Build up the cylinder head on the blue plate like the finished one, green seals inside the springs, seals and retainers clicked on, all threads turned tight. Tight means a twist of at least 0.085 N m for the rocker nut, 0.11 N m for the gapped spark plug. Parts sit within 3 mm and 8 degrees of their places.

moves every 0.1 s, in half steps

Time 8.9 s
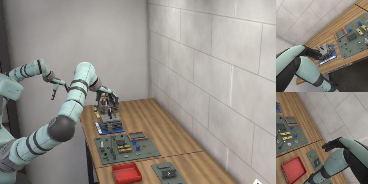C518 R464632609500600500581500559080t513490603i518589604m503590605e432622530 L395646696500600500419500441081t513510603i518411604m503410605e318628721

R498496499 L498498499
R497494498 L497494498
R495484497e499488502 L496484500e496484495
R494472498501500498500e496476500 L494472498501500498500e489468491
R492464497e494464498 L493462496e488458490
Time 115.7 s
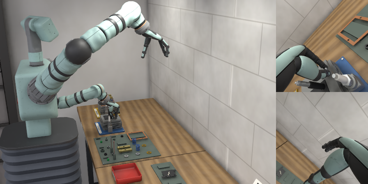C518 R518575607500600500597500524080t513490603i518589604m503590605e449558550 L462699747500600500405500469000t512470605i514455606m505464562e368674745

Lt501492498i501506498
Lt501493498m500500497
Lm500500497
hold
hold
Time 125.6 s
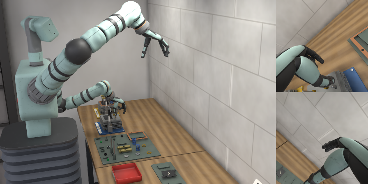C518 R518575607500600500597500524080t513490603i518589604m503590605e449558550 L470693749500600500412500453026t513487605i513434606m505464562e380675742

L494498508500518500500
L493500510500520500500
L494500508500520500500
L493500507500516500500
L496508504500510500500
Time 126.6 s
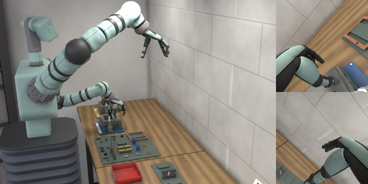C518 R518575607500600500597500524080t513490603i518589604m503590605e449558550 L469697751500600500405500469026t513488605i513434606m505464562e375672747

Lt499500500
hold
hold
L499510501t499500500
L497514500
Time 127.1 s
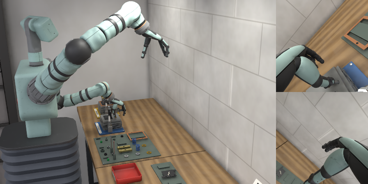C518 R518575607500600500597500524080t513490603i518589604m503590605e449558550 L469697751499600500405499469028t512489604i513434606m505464562e376672748

L496514501
hold
hold
Lt501498500
hold
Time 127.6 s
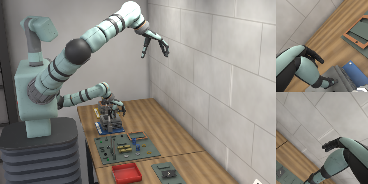C518 R518575607500600500597500524080t513490603i518589604m503590605e449558550 L469698751499600500405499469028t512489604i513434606m505464562e375672747

L499510501
L499512501t502497501
L499512501
hold
hold
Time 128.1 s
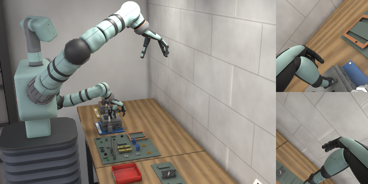C518 R518575606500600500597500524080t513490603i518589604m503590605e449558550 L468698751499600500405499469027t512488604i513434606m505464562e375672747

L499504501
L497496500499498499500t503497500
L500490497499492499500
L503484492500484497500t502498500
L503480489501480499500
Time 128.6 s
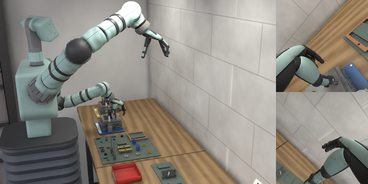C518 R518575607500600500597500524080t513490603i518589604m503590605e449558550 L469696750499600499408499461025t514486605i513434606m505464562e376673746

L503478489501480499500t499501500
L502482490501482499500t499502500
L502486493500484500500
L500490497
Lt499501500
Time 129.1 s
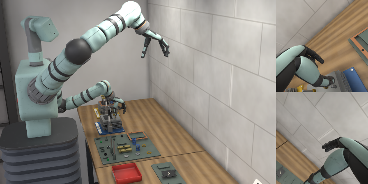C518 R518575607500600500597500524080t513490603i518589604m503590605e449558550 L470693748500600500414500450026t513488605i513434606m505464562e381676741

hold
hold
L496498501500506500500
L496500504500512500500
L497500506500518500500
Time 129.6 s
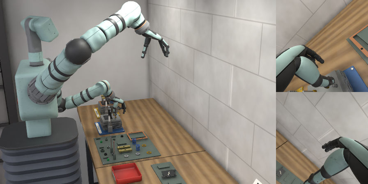C518 R518575607500600500597500524080t513490603i518589604m503590605e449558550 L470693749499600500411499455027t513488605i513434606m505464562e380675743

L496500507500520500500
L494500508499520499500
L496502507499518499500
L497510503500510500500
L497516500
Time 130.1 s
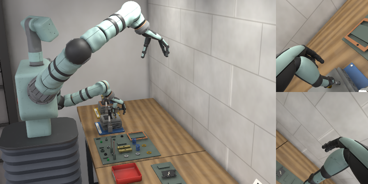C518 R518575607500600500597500524080t513490603i518589604m503590605e449558550 L469695751499600500405499469027t513488605i513434606m505464562e376672747

L497514497
L497510500
L499504501
hold
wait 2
L499506501
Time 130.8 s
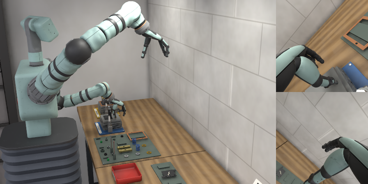C518 R518575607500600500597500524080t513490603i518589604m503590605e449558550 L469697750499600500405499469027t513489605i513434606m505464562e376673747

L499510501
Lt500499500
hold
L499508501500500497500t501498500
Lt501497500
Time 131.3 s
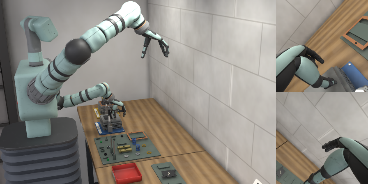C518 R518575607500600500597500524080t513490603i518589604m503590605e449558550 L469698750499600500405499469029t512490604i513434606m505464562e376673747

hold
Lt501496500
L500510503
L500512503
L500512503t501496500
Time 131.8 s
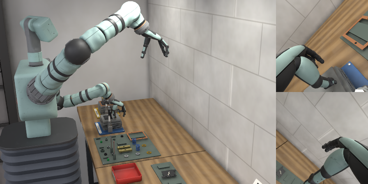C518 R518575606500600500597500524080t513490603i518589604m503590605e449558550 L469698750499600500405499469028t512489604i513434606m505464562e376673747

Lt501495501
hold
hold
L498514504t501495500
L498518504
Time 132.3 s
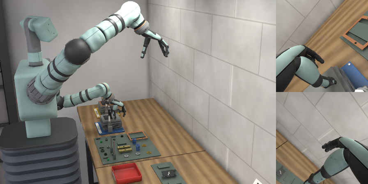C518 R518575606500600500597500524080t513490603i518589604m503590605e449558550 L469698750499600500405499469027t513489605i513434606m505464562e376673747

hold
hold
hold
L503520506
L503522506
hold
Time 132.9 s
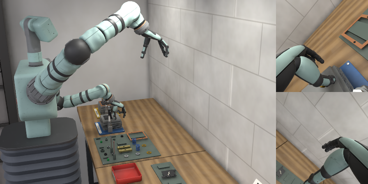C518 R518575606500600500597500524080t513490603i518589604m503590605e449558550 L469701750499600500405499469025t517486604i513434606m505464562e376673746

Lt496497500
Lt495497500
Lt494496500
Lt493497500
L501500501t492497500
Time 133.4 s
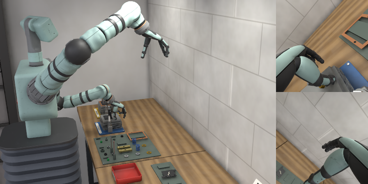C518 R518575606500600500597500524080t513490603i518589604m503590605e449558550 L469701750499600500405499468025t517487605i513434606m505464562e376673746

L503494497t492498500
L501482499t492498500
L500470500t494500499
L497472497500492500500t495502499
L496480496500484500500t502503500
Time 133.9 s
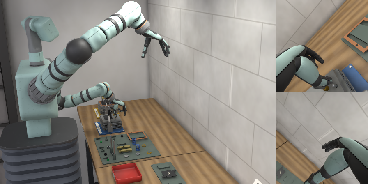C518 R518575607500600500597500524080t513490603i518589604m503590605e449558550 L470696749500600500406499466024t508485604i513434606m505464562e377673746

L497484494500480500500t504503500
L497484494500480500500
L499486496500482500500t503501500
L499488499501486499500
L497492497501492499500
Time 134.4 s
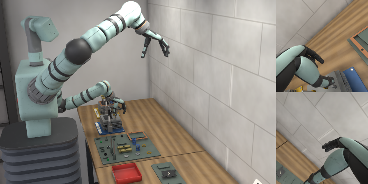C518 R518575607500600500597500524080t513490603i518589604m503590605e449558550 L470693748500600500413500451026t513488604i513434606m505464562e380676741

hold
hold
hold
L493498487t500497500i500503500
L485498473500502500500t500491500i500509500
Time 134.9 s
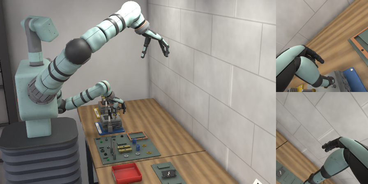C518 R518575607500600500597500524080t513490603i518589604m503590605e449558550 L469693747500600500414500450026t513487605i513434606m505464562e380676740

L476506451500504500500t500496500i500505500
L468514434499504501500t500491499i500508499m500500499
L464520424499504501500t500499500i500503500m500500501
L461526418500506500500t500496500i500505500
L460530417500506500500t500497500m500500501
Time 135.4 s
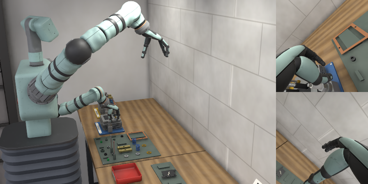C518 R518575607500600500597500524080t513490603i518589604m503590605e449558550 L461698729500600500412500453014t513480604i513443605m505464563e372681731

L460530420500506500500t500498499i500503499
L464530427t501488497i502513496m500500498
L468530434499504501500t500499500i499500500m500500499e471504478
L476526451499504501500t500496499i500504499
L484518471t501489496i502510496m500500498
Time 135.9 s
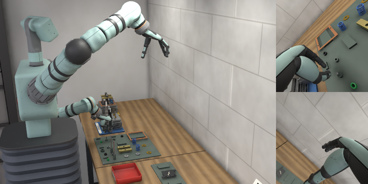C518 R518575607500600500597500524080t513490603i518589604m503590605e449558550 L452706710500600500410500457004t513473603i513449604m505464562e363682723

L490510487t499503501i499496501m500500501
hold
Lt499508503i498490503
hold
L499498501
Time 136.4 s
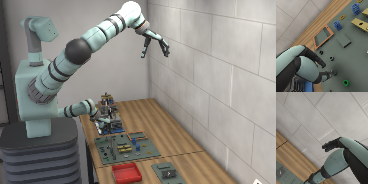C518 R518575607500600500597500524080t513490603i518589604m503590605e449558550 L451708708500600500410500457008t513476604i513446605m506464563e362682722

L499508501
L500520503
L499524501
L497522500
L499512501
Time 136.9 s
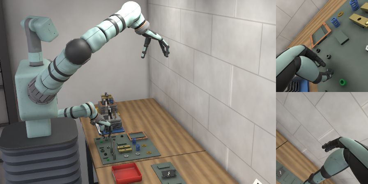C518 R518575607500600500597500524080t513490603i518589604m503590605e449558550 L452713709499600500410500457009t513476605i513446605m506464563e361682724

hold
hold
Lt500496500i500502500
Lt500494500i500505500
hold
Lt500495500i501505500
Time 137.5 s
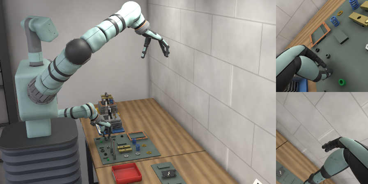C518 R518575607500600500597500524080t513490603i518589604m503590605e449558550 L452714709500600500410500457002t513471605i513449605m506464563e361682724

Lt500495500i501505500
Lt500495500i501505500
Lt500500499i500505500
Lt500497499i500502499
Lt501493498i501505498m500500498
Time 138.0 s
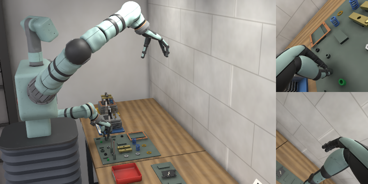C518 R518575607500600500597500524080t513490603i518589604m503590605e449558550 L452714709500600500410500457000t513469605i513453606m505464563e361682724

Li501505497m500500497
L497498500t501491498i501505498
Lm500500497
hold
Lm500500498
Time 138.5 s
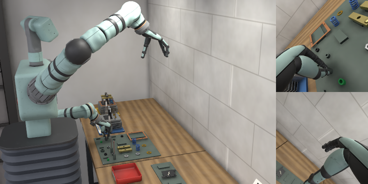C518 R518575607500600500597500524080t513490603i518589604m503590605e449558550 L452714709500600500410500457000t513468605i514454606m506464558e361682724

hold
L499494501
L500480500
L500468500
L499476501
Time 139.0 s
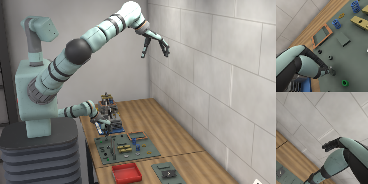C518 R518575607500600500597500524080t513490603i518589604m503590605e449558550 L452710709500600500410500457000t513465604i514456605m506464558e362682722

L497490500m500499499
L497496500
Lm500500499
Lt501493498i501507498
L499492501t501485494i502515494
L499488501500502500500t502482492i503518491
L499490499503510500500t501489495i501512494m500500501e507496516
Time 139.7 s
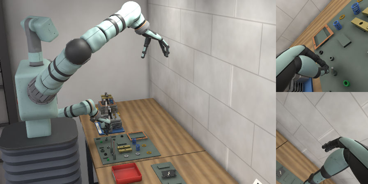C518 R518575607500600500597500524080t513490603i518589604m503590605e449558550 L452708709499600500409499458000t512463604i517458605m506463556e362683722

L500492497506518503500t501504499i497497499m500500504e509494527
L500494497507526504500t502513501i499488501m500500505
L500496497510532507500t501514501i499487501m500500505
L502496496508534509500t500510501i498490501
L502496496508534509500
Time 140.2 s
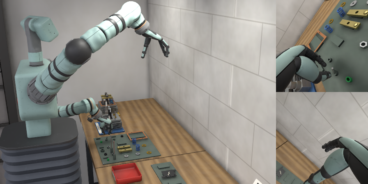C518 R518575607500600500597500524080t513490603i518589604m503590605e449558550 L452708708495600508402497482008t512476604i514445606m506463562e366680730

L500498494510536510500i499499500
L500498494508536512500
L502496496507534513500
L500496494507534513500
L500498494507534513500
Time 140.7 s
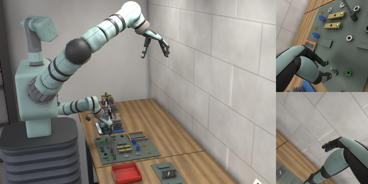C518 R518575607500600500597500524080t513490603i518589604m503590605e449558550 L453708707489597519402486515010t512477604i513444606m506463563e373678738

L502498493505534514500t500499500
L502496496505534514500e539486527
L502496496505534514500
L500498494504534516500
L502498493504532518500
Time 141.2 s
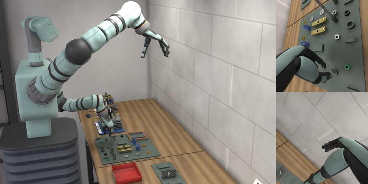C518 R518575607500600500597500524080t513490603i518589604m503590605e449558550 L453708705483594529415471544009t512476604i513444606m506463563e383674744

L502498496504532518500
L500498494504532518500
L500498494504532518500
L502498496502532520500
L502498496502530520500
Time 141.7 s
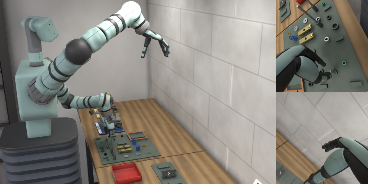C518 R518575607500600500597500524080t513490603i518589604m503590605e449558550 L454708704477589539439455566009t512476604i513444606m506463563e394670746

L502498496501526518500
L499500496500520514500
L497500497501514510500
L499498499500508506500
hold
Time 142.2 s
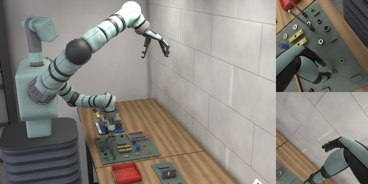C518 R518575607500600500597500524080t513490603i518589604m503590605e449558550 L454708703473586544457448574009t512476604i513444606m506463563e401668746

hold
L497504503500498503500
L497510506498496507500
L498512507498496510500
L498512507498498510500
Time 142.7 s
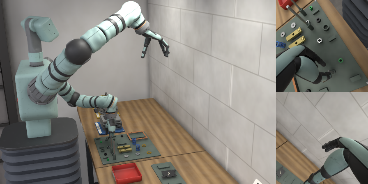C518 R518575607500600500597500524080t513490603i518589604m503590605e449558550 L454710704468584543459447574009t512476604i513444606m506463563e401668746

L494514508
L491516508499500501500e486510494
L493510507
hold
hold
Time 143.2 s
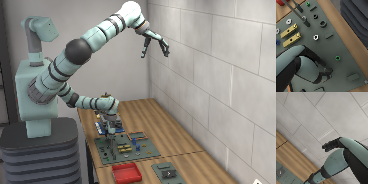C518 R518575607500600500597500524080t513490603i518589604m503590605e449558550 L453714706466584542460446574009t512476604i513444606m506463563e400669745

Lt501498500i500503500
Lt500495500i500506500
hold
Lt500496500i500506500
Lt500496500i500506500
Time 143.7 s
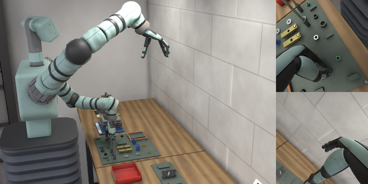C518 R518575607500600500597500524080t513490603i518589604m503590605e449558550 L453714706466584542460446574001t512471604i513451606m506463563e400669745

Lt500496500i501507499
Lt500496500i501506499
Lt501499500
Lt501495498i501506498m500500498
Lm500500497
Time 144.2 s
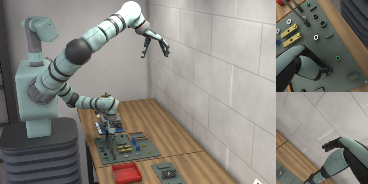C518 R518575607500600500597500524080t513490603i518589604m503590605e449558550 L453714706466584542460446574000t513470605i514455606m506463562e400669745

Lt500493498i501507498
Lm500500497
hold
hold
Lt501494498m500500498
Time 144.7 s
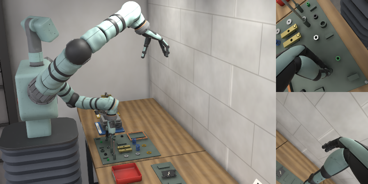C518 R518575607500600500597500524080t513490603i518589604m503590605e449558550 L453713706466584542460446574000t512470605i514456606m506463558e400669745

hold
L497498500499500499500
L497496500497500497500
L497496503497500497500
L497498503497500497500
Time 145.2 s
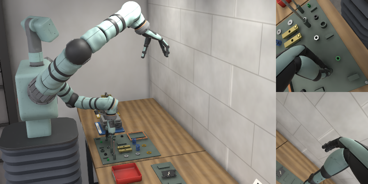C518 R518575607500600500597500524080t513490603i518589604m503590605e449558550 L453713706467585541459448575000t512470605i514456606m506463557e399669745

L499498501496500496500
L497496503494500497500
L496496501496500498500
L496498501497500497500
L499498501497500497500
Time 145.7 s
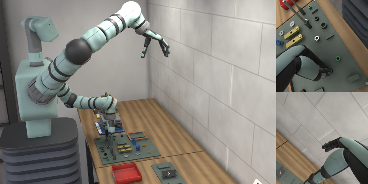C518 R518575607500600500597500524080t513490603i518589604m503590605e449558550 L453713706470588537458453577000t512470605i514456606m506463557e396670746

L499496501497500497500
L497498503496500496500
L497498503496500496500
L496496501497500497500
L496496501497500497500
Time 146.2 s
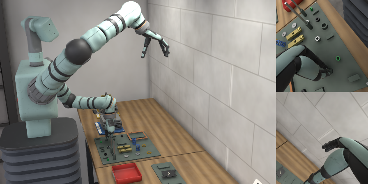C518 R518575607500600500597500524080t513490603i518589604m503590605e449558550 L453713706472590534456456579000t512470605i514456606m506463557e394670746

L497498503494500497500
hold
L497498503497500497500t502493498i501505498
L497496503496500496500
hold
